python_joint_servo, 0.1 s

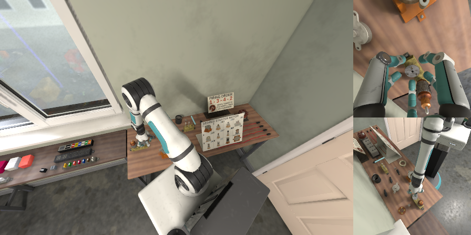R joints -3 50 108 -3 21 -64, 540 21 113, 0 -2 -100, 35 94 -2, 57, tips 0 -37 147, 35 -12 146, 22 29 146, -22 30 147, -35 -12 146. Torso joints 866. Base. Camera 2 137 1008, 49 -42 -76, -65 -76 0
arm.servo_j([-0.052, 0.877, 1.894, -0.047, 0.374, -1.118])
arm.gripper.move(0.057)
arm.move_thumb(0.000, -0.037, 0.147)
arm.move_index(0.035, -0.012, 0.146)
arm.move_middle(0.022, 0.029, 0.146)
arm.move_ring(-0.022, 0.030, 0.147)
arm.move_little(-0.035, -0.012, 0.146)
torso.move(0.866)
base.move(0.000, 0.000, 0.000)

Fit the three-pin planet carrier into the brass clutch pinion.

arm.servo_j([-0.077, 0.931, 1.797, -0.013, 0.413, -1.082])
arm.move_thumb(0.000, -0.036, 0.147)
arm.move_little(-0.035, -0.011, 0.146)
